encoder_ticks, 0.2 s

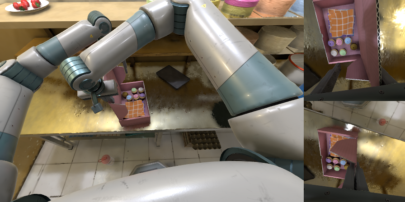R joints 104 -3 -103 113 81 -83 118, 480 117 218, 34 -4 -94, 2 100 -3, 3. L joints 81 21 -72 88 -104 100 -117, 679 77 224, 9 -3 -100, 1 100 -3, 85. Torso joints 767. Base. Head -12 54. Camera 128 -13 662, 57 -12 -81, -20 -98 0
3236,2009,878,3332,2967,1107,3389,3,2967,2288,1231,3044,869,3190,712,85,767,0,0,2048,1917,2666

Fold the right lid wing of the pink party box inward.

3236,2010,879,3332,2967,1108,3385,0,2967,2287,1231,3044,868,3189,713,85,767,0,0,2048,1917,2666
